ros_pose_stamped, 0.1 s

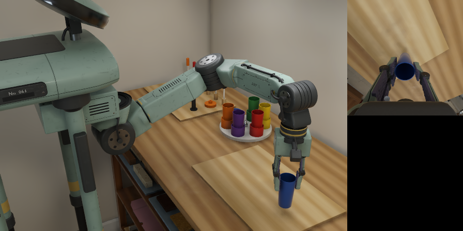R 575 -388 115, 0 0 -100, 82 -57 1, 40. Base. Camera -38 -1025 747, 37 81 -45, 90 -43 -3
pose: {position: {x: 0.5750, y: -0.3878, z: 0.1150}, orientation: {x: 0.885, y: 0.466, z: 0.001, w: 0.002}}
gripper: {position: 0.0400}
base: {forward: 0.0000, left: 0.0000, turn_left: 0.000}

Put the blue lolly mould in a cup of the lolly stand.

pose: {position: {x: 0.5895, y: -0.3486, z: 0.1384}, orientation: {x: 0.877, y: 0.480, z: 0.001, w: 0.002}}
gripper: {position: 0.0372}
base: {forward: -0.0002, left: 0.0001, turn_left: 0.000}
